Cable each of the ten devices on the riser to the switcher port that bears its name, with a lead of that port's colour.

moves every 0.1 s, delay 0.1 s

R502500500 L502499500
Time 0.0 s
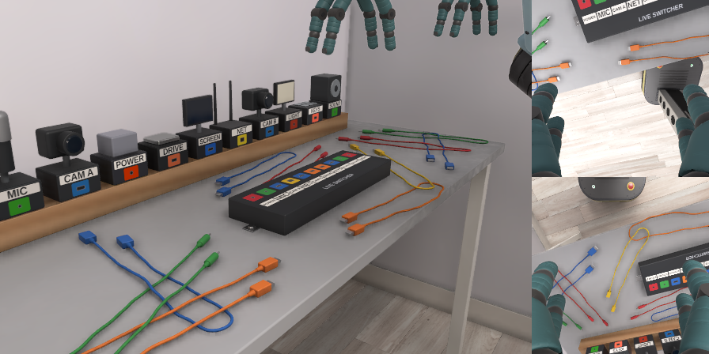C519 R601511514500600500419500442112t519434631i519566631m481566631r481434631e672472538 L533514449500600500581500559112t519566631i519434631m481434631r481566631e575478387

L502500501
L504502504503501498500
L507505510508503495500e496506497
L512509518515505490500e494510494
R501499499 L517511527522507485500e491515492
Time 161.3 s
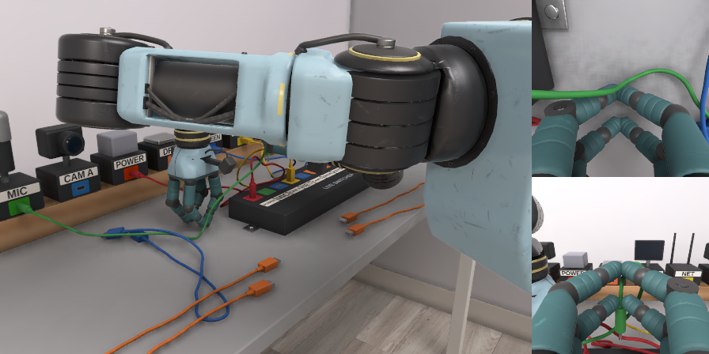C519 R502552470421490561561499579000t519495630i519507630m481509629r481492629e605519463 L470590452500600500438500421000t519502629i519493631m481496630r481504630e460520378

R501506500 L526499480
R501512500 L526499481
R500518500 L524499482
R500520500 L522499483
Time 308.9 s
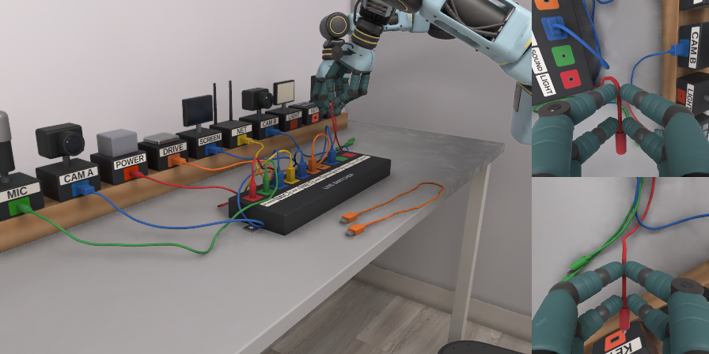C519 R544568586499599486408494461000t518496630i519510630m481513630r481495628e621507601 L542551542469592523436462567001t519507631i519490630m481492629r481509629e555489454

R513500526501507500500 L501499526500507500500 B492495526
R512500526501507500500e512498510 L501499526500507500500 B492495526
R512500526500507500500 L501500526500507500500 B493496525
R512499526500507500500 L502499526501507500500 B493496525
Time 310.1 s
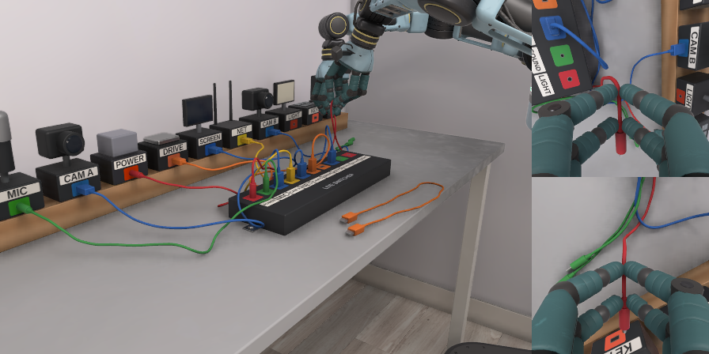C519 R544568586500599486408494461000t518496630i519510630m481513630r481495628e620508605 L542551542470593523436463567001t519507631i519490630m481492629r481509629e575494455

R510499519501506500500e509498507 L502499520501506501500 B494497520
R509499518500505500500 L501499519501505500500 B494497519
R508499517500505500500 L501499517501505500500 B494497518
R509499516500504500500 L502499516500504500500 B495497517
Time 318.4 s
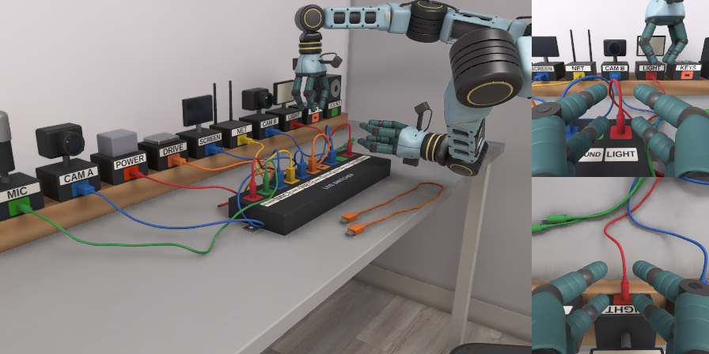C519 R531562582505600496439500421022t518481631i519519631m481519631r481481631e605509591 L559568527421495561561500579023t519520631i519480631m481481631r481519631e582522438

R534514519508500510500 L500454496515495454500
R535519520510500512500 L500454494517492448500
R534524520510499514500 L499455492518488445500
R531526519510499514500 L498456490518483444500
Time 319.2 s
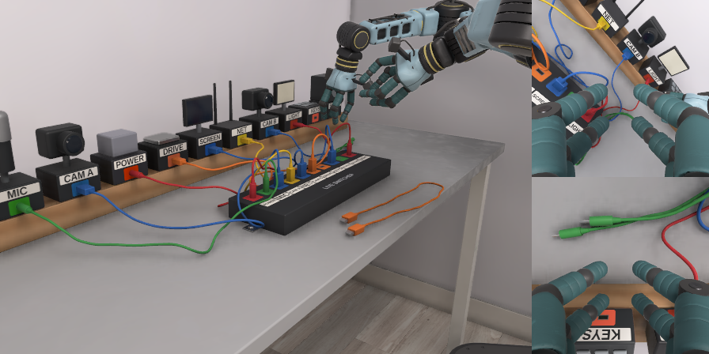C519 R548574595481597514439500421022t518481631i519519631m481519631r481481631e630510615 L556541522434557549496433574023t519520631i519481631m481481631r481519631e589502418

R509509505 L498477487
L499488492502496492500
R503501500500500500500
hold
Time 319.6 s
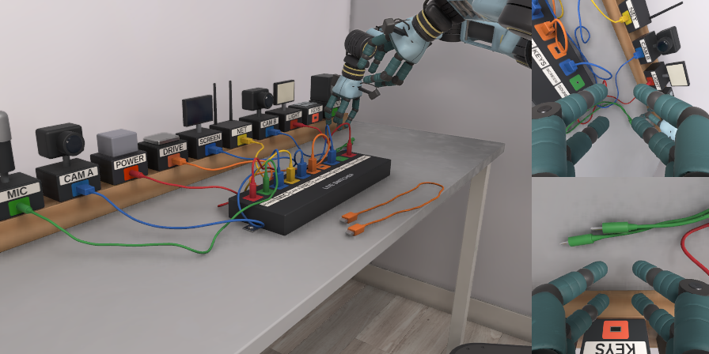C519 R551578597479597516439500421022t518481631i519519631m481519631r481481631e632511617 L556534518442567545476432569023t519520631i519481631m481481631r481519631e590500417

R501499499
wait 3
L501500498
R500499499
hold
hold
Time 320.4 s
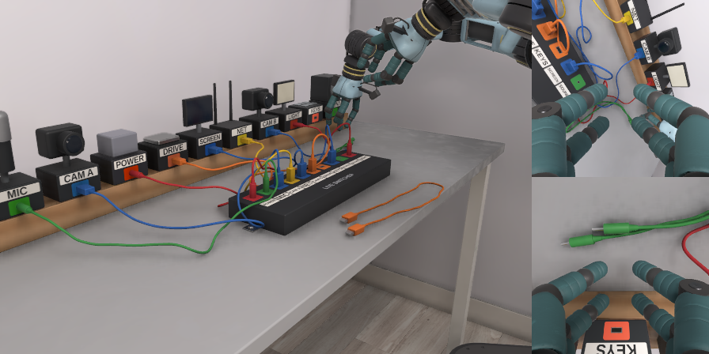C519 R551578597480597516439500421022t518481631i519519631m481519631r481481631e632511616 L555534518442568545475432569023t519520631i519481631m481481631r481519631e590500416

hold
R501506499t500505500i500495500m500495500r500505500
R501512500e496500498
R501516500t500505500i500494500m500495500r500505500
R501516499t500505500i500494500m500495500r500505500
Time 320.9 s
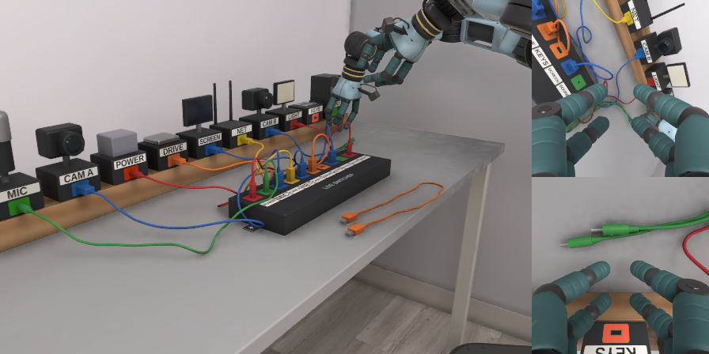C519 R551579597480597516439500421015t518484631i519516631m481516631r481484631e632511616 L555534518442568545475432569023t519520631i519481631m481481631r481519631e590500416

R502513498t500505500i500495500m500495500r500505500
R504510497t500504499i500493498m500493498r500506498
R507506494t500513494i500480490m500480490r500520490
R511503492t500504498i500493497m500493497r500507497
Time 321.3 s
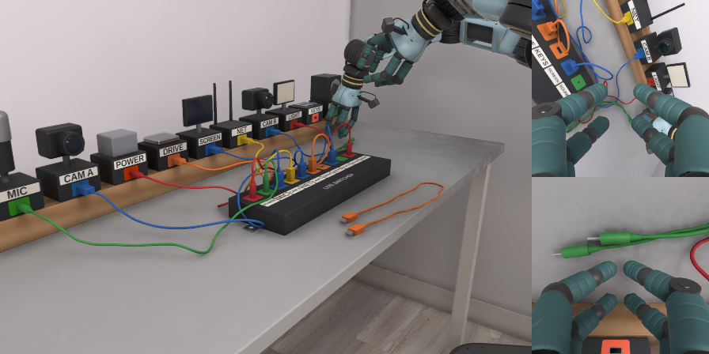C519 R551584596480597516439500421004t518490631i519510631m481510631r481489631e631512616 L555534518442568545475432569023t519520631i519481631m481481631r481519631e590500416

R514501489500497500500t500509496i500487493m500487493r500513493
R516501488500494500500t500503499i500495498m500495498r500505498
R517501486500491500500t500499500i500501500m500501500r500499500
R518502486500489500500
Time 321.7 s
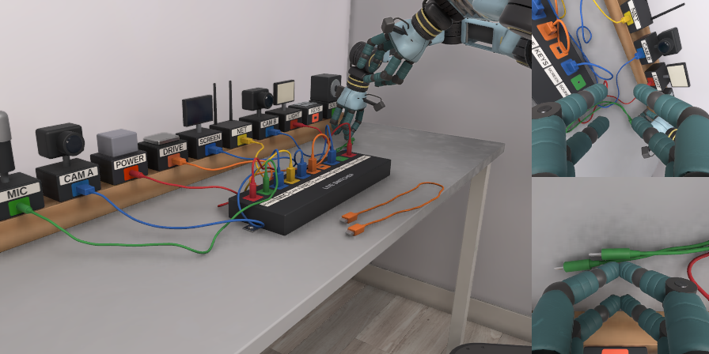C519 R555585593479597515442500419000t518493629i519505629m481506629r481494629e634513618 L555534518442568545475432569023t519520631i519481631m481481631r481519631e590500416

R517501486500488500500t500498501i500502501m500502501r500497501
R517501487500488500500t500502499i500496498m500496498r500504498e512508506
R514500489500490500500t500509496i500486493m500486493r500514493 Le501498500
R512499492500493500500t500515492i500477487m500477487r500523487
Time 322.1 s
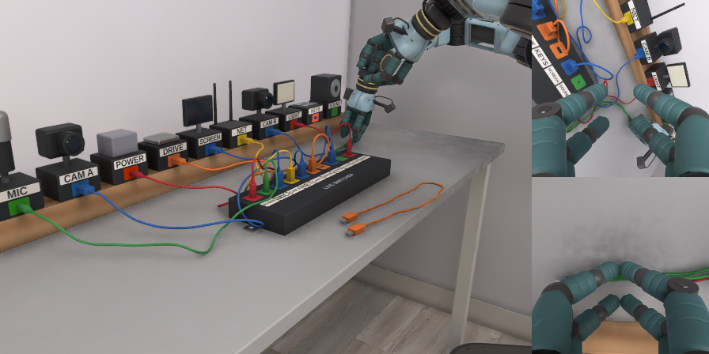C519 R560586589477596512453500412000t518492629i519505629m481506629r481493629e638514620 L555534518442568545475432569023t519520631i519481631m481481631r481519631e590500416

R507495495t500511495i500483491m500483491r500517491
R503489498t500504499i500493497m500493497r500507497
R499478499500501500500t500498501i500502501m500502501r500498501
R497468500499504499500t500498501i500503501r500498501
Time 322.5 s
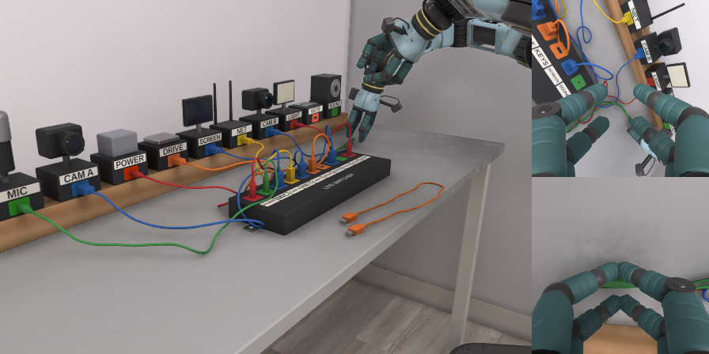C519 R562585588476596511457500410000t518493629i519504629m481505629r481494628e639515620 L555534518442568545475432569023t519520631i519481631m481481631r481519631e591499416

R498453498496511496500i500502500
R499440494493517493500t500501499i500497498m500497498r500503498
R502428486490526489500t500507496i500489494m500490494r500510494
R505424477488531486500t500511494i500484491m500484491r500516491e478470483
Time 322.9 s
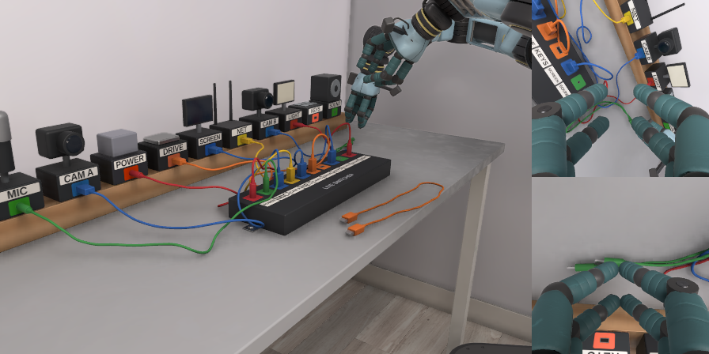C519 R561572588480597510449498414000t518491630i519506629m481507629r481492629e639512620 L555534518442568545475432569023t519520631i519481631m481481631r481519631e591499416

R507429472489529485500t500509496i500487493m500487493r500513493e478468481
R507439472492524488500t500501500i500497499m500497499r500503499e481469481
R506459480495515492500t500497501i500503501m500503501r500497501
hold
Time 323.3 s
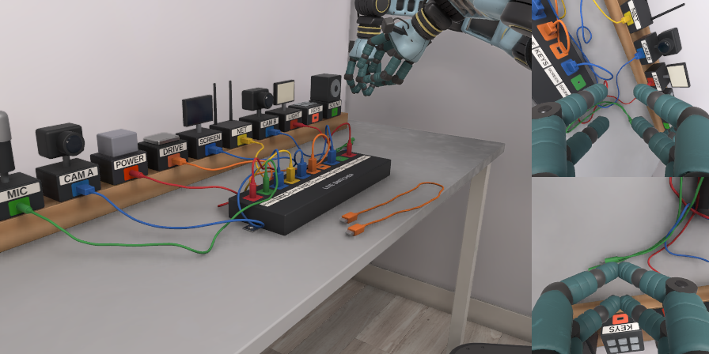C519 R563551581496600502425498433000t518492629i519504628m481505628r481494628e633503615 L555534518442568545475432569023t519520631i519481631m481481631r481519631e591499416

R503491495
Rt500508496i500489494m500488494r500512494
Rt500518491i500475484m500474484r500526485
Rt500524485i500467473m500466473r500534474
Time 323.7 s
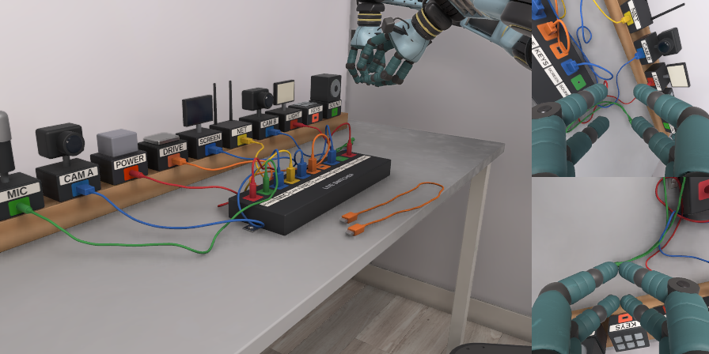C519 R564545578500600500421500439000t518492628i519504628m481505628r481494628e631500613 L555534518442568545475432569023t519520631i519481631m481481631r481519631e591499416

Rt500518490i500474482m500474481r500526482
R500497498t500513492i500479485m500479485r500521485 L502499496500499499500t500501500i500499500m500498500r500501500
R498486492500502500500t500506495i500488491m500487491r500512491 L503499485501497496500
R496474481501504500500t500494501i500506500m500505500r500495500 L504499471502493492500
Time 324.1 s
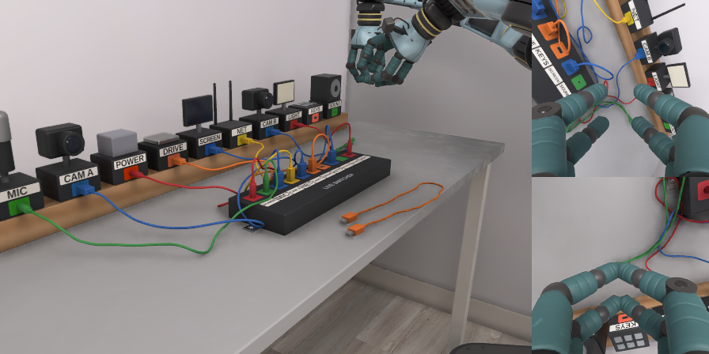C519 R564544577500600500421500439000t518493628i519503627m481505628r481495627e631500613 L556534517442568545474433569024t519520631i519480631m481480631r481520632e591499416

R491468460502508500500t500485503i500519503m500517503r500483503 L504499457503485482500
R487470440504512500500t500485504i500520505m500518504r500482504e468473462 L504499447504477473500
R483477426504516501500t500490502i500514503m500513503r500487503e461472451 L505498442505469466500
R482483420505517501500t500497501i500506502r500495502e461474444 L505498440504465464500
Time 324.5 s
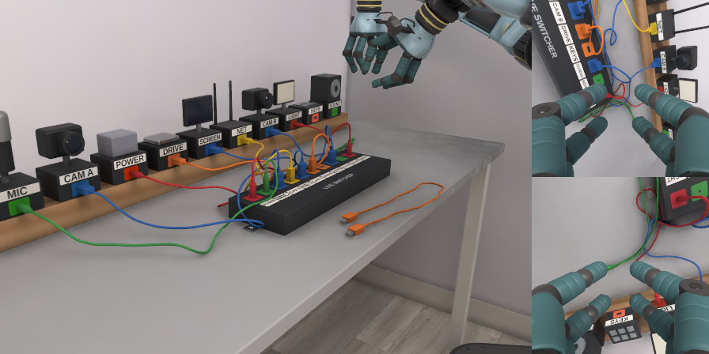C519 R561536566500600502416501446024t518479631i519519630m481519630r481480630e626495607 L557534504449577539451437561025t519520631i519480631m481479631r481520632e593500409

R482487422504515502500t500501500i500501500m500501500e464479442 L506498442502467468500
R485490429503512502500i500499500m500499500r500501500e469485444 L506498448500473476500
R490493450t500502500r500502500 L505499464500483485500
R495496472 L504499480
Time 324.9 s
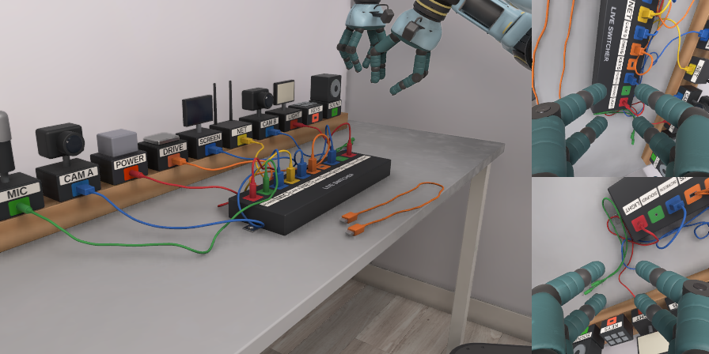C519 R555532542500600507408503460027t518478631i519522631m481522631r481478631e614487589 L558534487465590527417457537025t519520631i519480631m481479631r481520632e598501401

Ri500499500m500499500
Rt500501500i500499500m500499500r500501500
Rr500501500
Ri500499500m500499500
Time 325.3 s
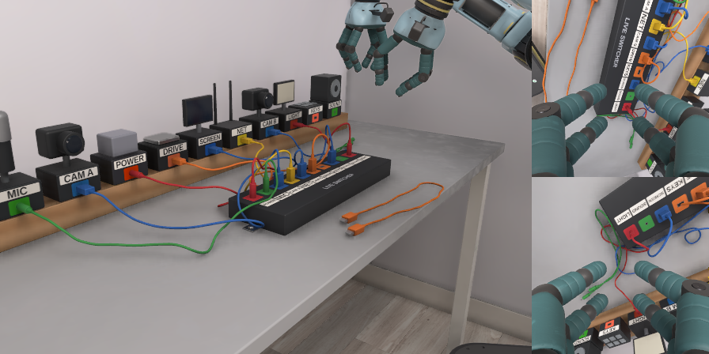C519 R554531538499600507408502462024t518480631i519520631m481520631r481480631e611486584 L559534483468591525414461532025t519520631i519480631m481479631r481520632e599501399

Rt500501500m500499500r500501500
Rr500501500
R501500501
L501499501
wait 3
R501493498
R501488496
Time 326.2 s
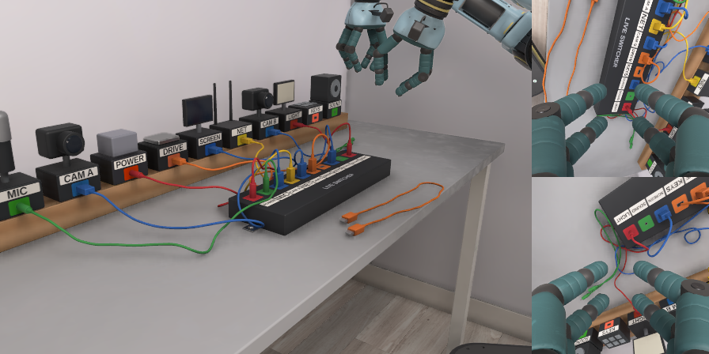C519 R554531538499600507408502462022t518481631i519520631m481519631r481481631e611486584 L559534483468591525414461533025t519520631i519480631m481479631r481520632e599501399

R501487496
hold
hold
hold
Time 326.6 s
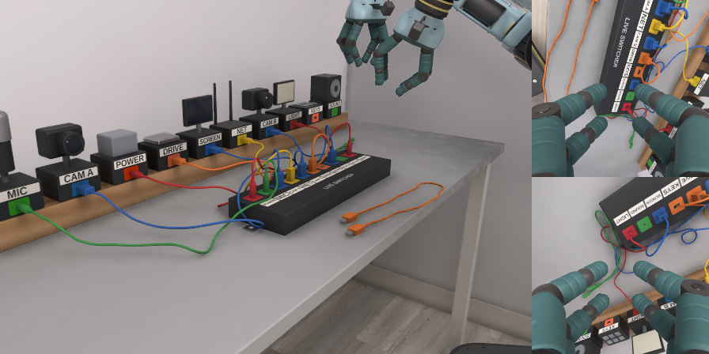C519 R554528537499600507408502462022t518481631i519520631m481519631r481481631e611485583 L559534483468591525414461533025t519520631i519480631m481479631r481520632e599501399

hold
hold
B501501494
B503502484
B506503471
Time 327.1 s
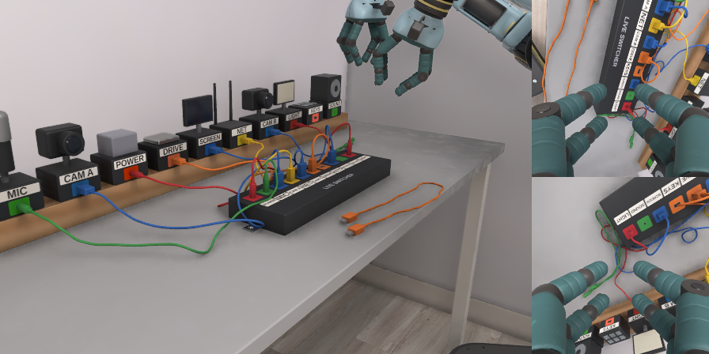C519 R554528538499600507407502463022t518481631i519520631m481519631r481481631e612485583 L558534484468591525414461533025t519520631i519480631m481479631r481520632e599501399

B509504460
B511506450
B513507441
B514507433
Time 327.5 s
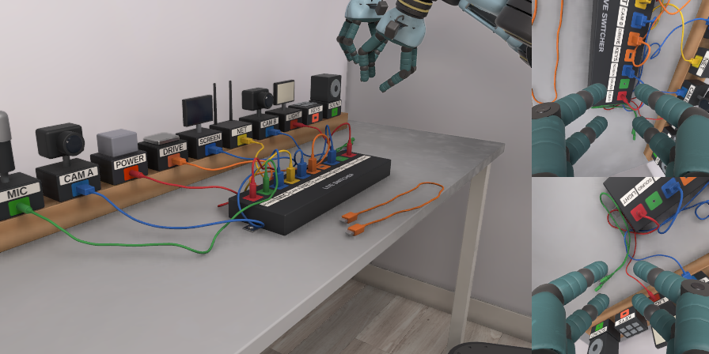C519 R556528553500600507403502477022t518481631i519520631m481519631r481481631e620485589 L553534500472591530420461546025t519520631i519480631m481479631r481520632e580501410

B516508427
B517508422
B518509419
B517508418
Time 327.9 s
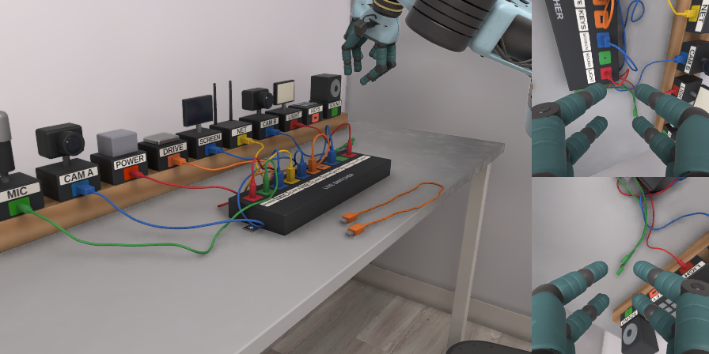C519 R563528572502600507400502496022t518481631i519520631m481519631r481481631e631485595 L550534521478591535430461560025t519520631i519480631m481479631r481520632e562501425

B517509419
L502499500 B517508422
B516508426
B515507432
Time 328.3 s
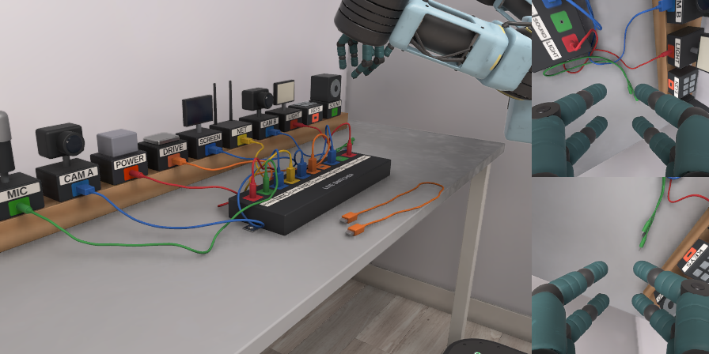C519 R576528593503600506402502519022t518481631i519520631m481519631r481481631e648485600 L551534546487591539446461575025t519520631i519480631m481479631r481520632e541501450

B513507440
B511506449
B508504459
B506503470
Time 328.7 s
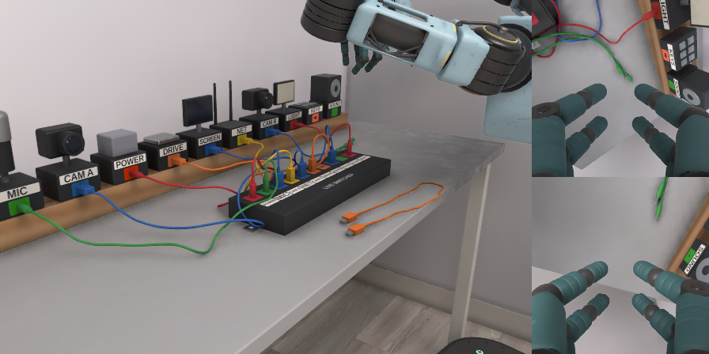C519 R589528607504600506406502535022t518481631i519520631m481519631r481481631e661485601 L556534564494591540459461583025t519520631i519480631m481479631r481520632e529501473

B504502482
hold
hold
hold
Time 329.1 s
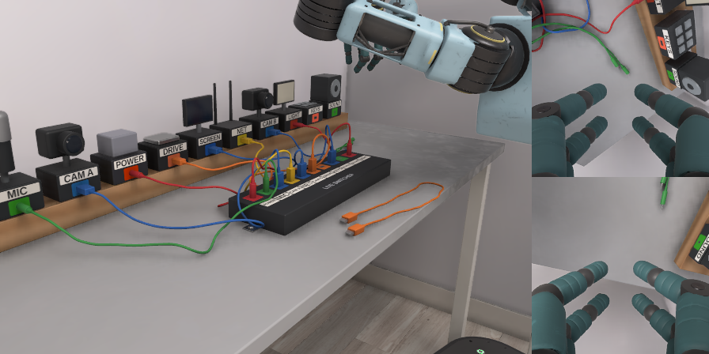C519 R592528610504600506408502539022t518481631i519520631m481519631r481481631e666485601 L558534569495591540463461584025t519520631i519480631m481479631r481520632e526501481

hold
hold
R488511493t500499500m500501500r500499500 L494501491499499499500
R475523484500501500500 L486502482498496498500
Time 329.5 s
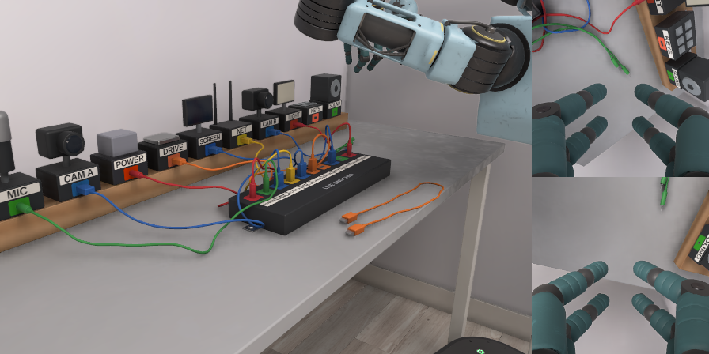C519 R592528610504600506408502539022t518481631i519520631m481519631r481481631e665485600 L558534569495591540463461584025t519520631i519480631m481479631r481520632e526501481

R459536474499504501500 L478504472494490496500
R449545468499507502500e454517489 L471505466490483493500
R444551465498509503500e449521485 L467506462485474490500
R443555465498511503500e447525481 L465506459481468489500
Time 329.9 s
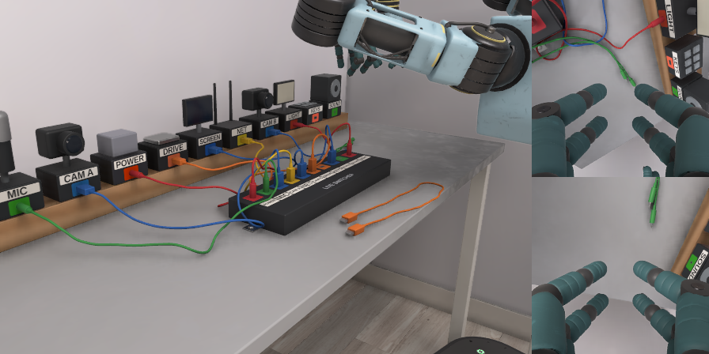C519 R577541601504600504411502545023t518480631i519520631m481520631r481480631e652490598 L550535559496595532448471580025t519520631i519480631m481479631r481520632e525504473

R445559466498512504500e449531480 L465507457479464489500
R450564468498512504500e452535479 L465508457479463491500
R458568473498511504500e459538481 L468508460481467494500
R466567478498509503500 L471509465484474496500
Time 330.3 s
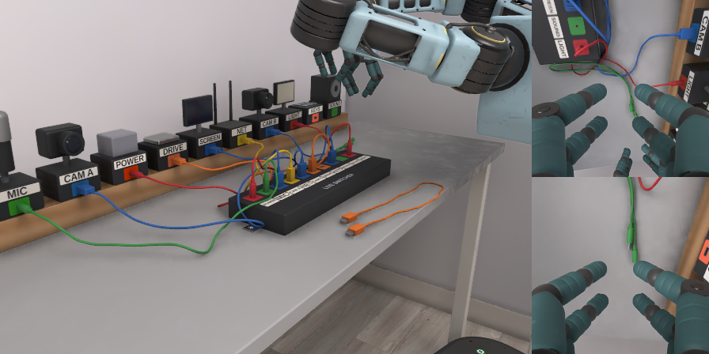C519 R563558592503600502416501554023t518480631i519520631m481520631r481480631e640497593 L540538547499599513422491562025t519520631i519480631m481479631r481520632e524504469

R477558485 L478508473489482498500
R486545490499504502500 L484509480
R493528495 L491506487
R498514498
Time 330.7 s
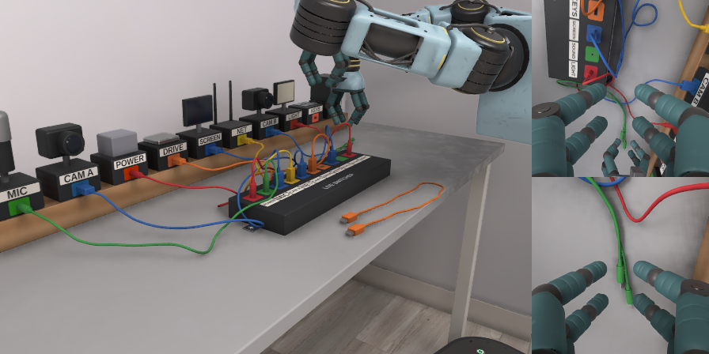C519 R555575587501600500420501560023t518480631i519520631m481520631r481480631e631508588 L532541538500600501411500546025t519520631i519480631m481479631r481520632e524506465

hold
hold
hold
hold
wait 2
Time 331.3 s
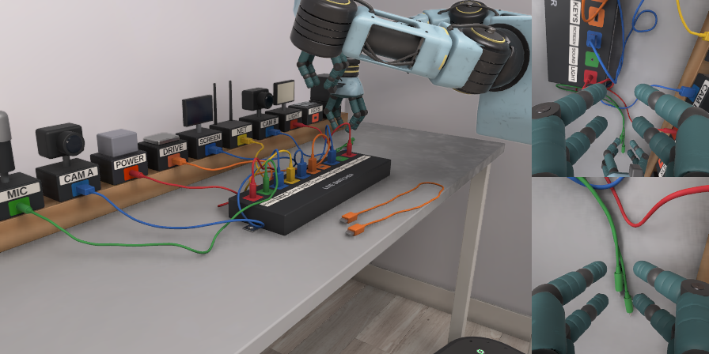C519 R554578587500600500420500560023t518480631i519520631m481520631r481480631e630510588 L531541537500600500411500546025t519520631i519480631m481479631r481520632e524507464

L502499501
R502499500
hold
L502499500
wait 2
R510500500
R519500500500499500500 L502499502
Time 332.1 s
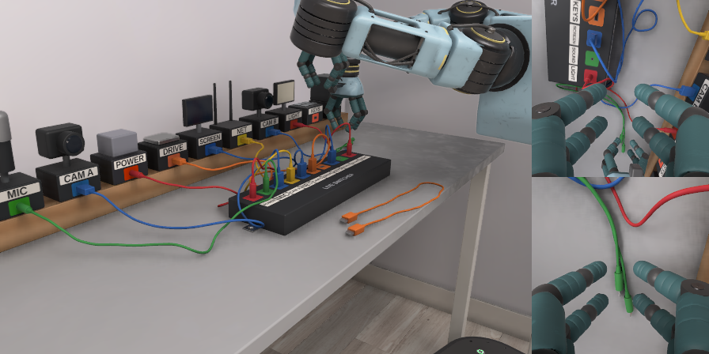C519 R554578587500600500420500560023t518480631i519520631m481520631r481480631e630510588 L532541537500600500411500546025t519520631i519480631m481479631r481520632e524507464

R530500500 L508501514
R539500501500497500500e530483524 L515503529e501491529
R546501501500496500500e535482526 L523505546499501500500
R549501501500495500500e538481524 L528507559500503500500
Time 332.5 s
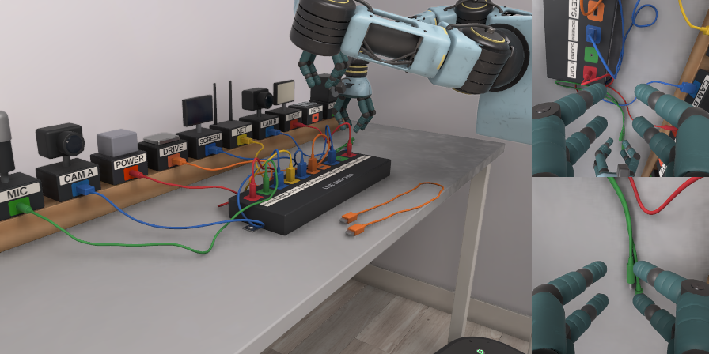C519 R563578587500600501419500559023t518480631i519520631m481520631r481480631e639505596 L534542542500600500411500546025t519520631i519480631m481479631r481520632e524505471

R551501500499495500500 L532508566500505500500
R552501500499495499500 L533512569501506500500
R550501500499495499500 L533520567501506501500
R547501500499495499500 L531531564501507501500
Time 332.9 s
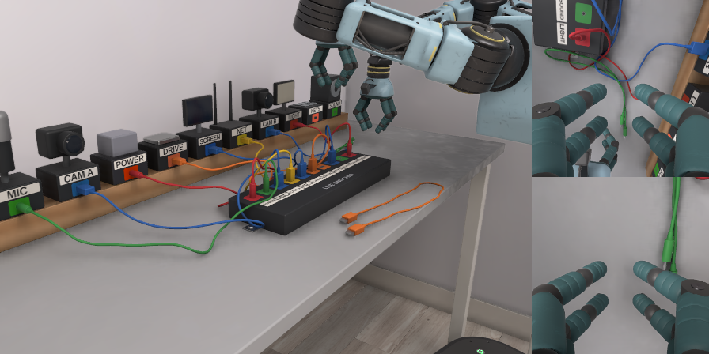C519 R578578588499600501416499554023t518480631i519520631m481520631r481480631e652500603 L543545562501600499413501550025t519520631i519480631m481479631r481520632e528503492

R541501500 L527545554501507501500e519515553
R534500500500497499500 L522556544501506500500e516521542
R526500499 L516562532501505500500e511524529
R519500499 L511561522502504500500
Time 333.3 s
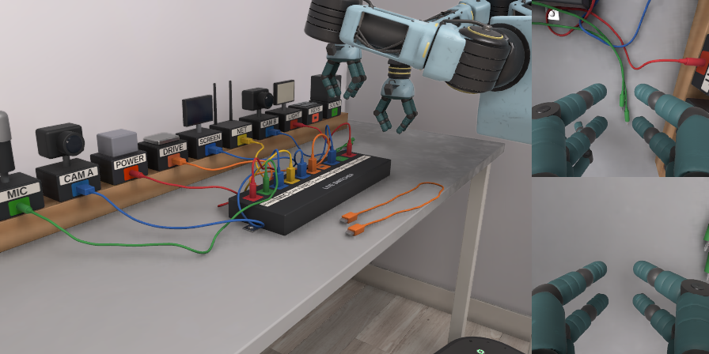C519 R589579588499600500414499551023t518480631i519520631m481520631r481480631e660499606 L550556578500600498417501555025t519520631i519480631m481479631r481520632e533506504

R512500499 L507552513502503500500
L504540507
L502525503
L502513501
